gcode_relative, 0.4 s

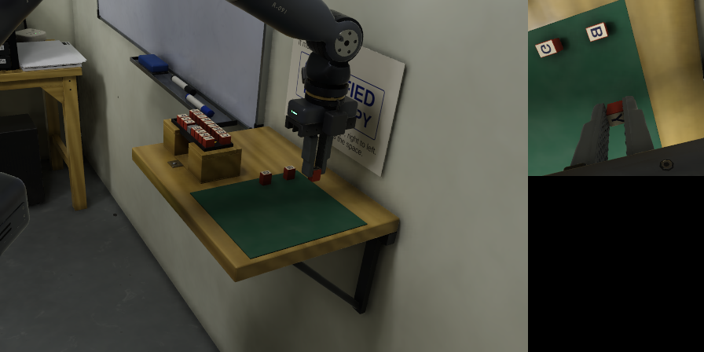R 339 -515 890, 0 0 -100, 60 -80 0, 16. Base. Camera -501 -464 1304, 88 3 -47, 9 -99 9

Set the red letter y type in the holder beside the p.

G91 G1 X37.6 Y75.3 Z47.1 A0.0 B0.0 C0.0 S0.4
